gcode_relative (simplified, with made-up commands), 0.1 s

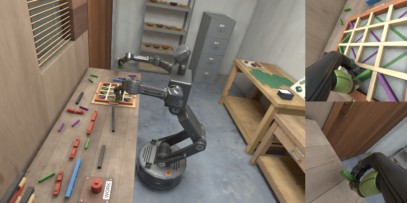R 647 -485 89, 14 -15 -98, 66 -72 20, 6, tips 15 35 124, 24 57 124, 6 56 125, -10 43 57, -21 41 52. L 493 37 50, 3 9 -100, -84 54 2, 6, tips 15 -37 125, 24 -58 125, 6 -59 125, -10 -42 57, -21 -41 53. Base. Camera 106 1431 984, 6 -84 -54, -98 -16 14

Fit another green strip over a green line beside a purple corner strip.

T1 G91 G1 X0.0 Y0.0 Z0.0 A0.0 B0.0 C0.0 S0.0
T2 G91 G1 X-0.4 Y-0.2 Z-2.4 A0.0 B0.0 C0.0 S0.0
